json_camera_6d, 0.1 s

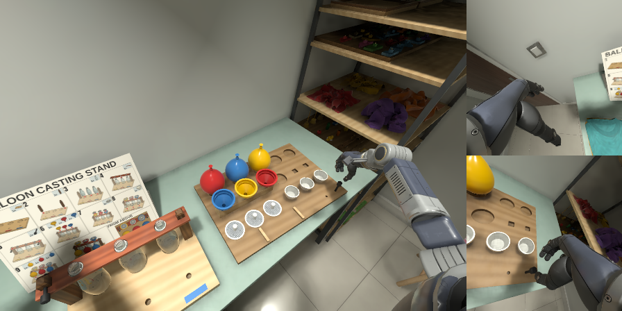R 433 72 807, 2 72 70, -7 -69 72, 32, tips 15 23 124, 24 70 125, 6 71 126, -10 40 66, -21 39 60. L -693 246 180, 0 71 70, 87 34 -35, 96, tips 15 12 123, 21 -106 124, 4 -106 125, -13 -107 122, -28 -104 102. Base. Camera 1547, 0 -71 -70
{"right": {"position": [0.433, 0.072, 0.807], "rotation": [-0.997, 0.066, -0.035, -0.071, -0.694, 0.717], "gripper": 0.032, "thumb": [0.015, 0.023, 0.124], "index": [0.024, 0.070, 0.125], "middle": [0.006, 0.071, 0.126], "ring": [-0.010, 0.040, 0.066], "little": [-0.021, 0.039, 0.060]}, "left": {"position": [-0.693, 0.246, 0.180], "rotation": [0.490, -0.614, 0.619, 0.872, 0.341, -0.352], "gripper": 0.096, "thumb": [0.015, 0.012, 0.123], "index": [0.021, -0.106, 0.124], "middle": [0.004, -0.106, 0.125], "ring": [-0.013, -0.107, 0.122], "little": [-0.028, -0.104, 0.102]}, "base": [0.000, 0.000, 0.000]}

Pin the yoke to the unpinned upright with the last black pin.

{"right": {"position": [0.441, 0.080, 0.817], "rotation": [-0.999, 0.028, -0.019, -0.034, -0.702, 0.712], "gripper": 0.032, "thumb": [0.015, 0.024, 0.124], "index": [0.024, 0.070, 0.125], "middle": [0.006, 0.071, 0.126], "ring": [-0.010, 0.040, 0.066], "little": [-0.021, 0.039, 0.059]}, "left": {"position": [-0.694, 0.246, 0.180], "rotation": [0.490, -0.614, 0.619, 0.872, 0.341, -0.352], "gripper": 0.096, "thumb": [0.015, 0.012, 0.123], "index": [0.021, -0.106, 0.124], "middle": [0.004, -0.106, 0.125], "ring": [-0.013, -0.107, 0.122], "little": [-0.028, -0.104, 0.102]}, "base": [0.000, 0.000, 0.000]}
